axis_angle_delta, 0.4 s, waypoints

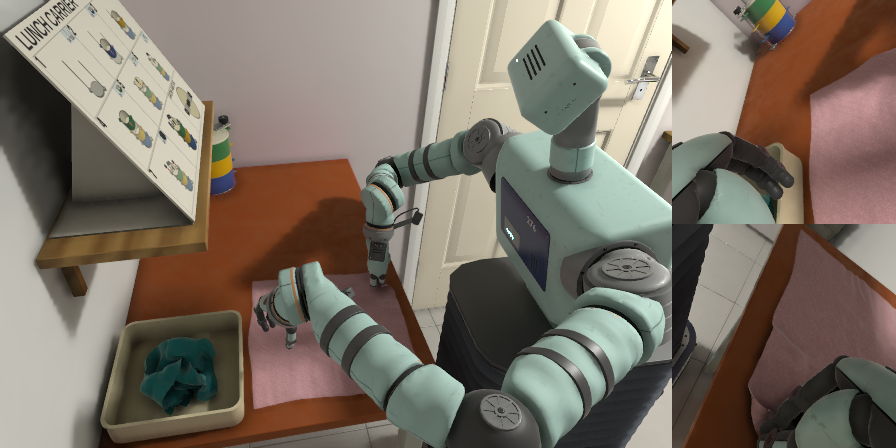R 344 -137 18, -13 -31 -94, 34 88 -34, 0, tips 13 33 105, 18 41 105, 3 40 106. L 571 75 116, 0 1 -100, -55 84 0, 44, tips 13 -11 104, 18 -67 105, 4 -68 105. Base. Camera 551 629 753, -11 -80 -59, -99 13 1

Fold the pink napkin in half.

right position: 0.0 0.0 0.1; gripper: 2.8; thumb: -0.1 -1.5 0.0; index: 0.1 1.9 0.1; middle: 0.0 1.9 -0.1
left position: 0.0 0.0 0.0; gripper: 4.4; thumb: 0.0 0.1 0.0; index: 0.0 0.0 0.0; middle: 0.0 0.0 0.0
base: 0.0 0.0 0.0
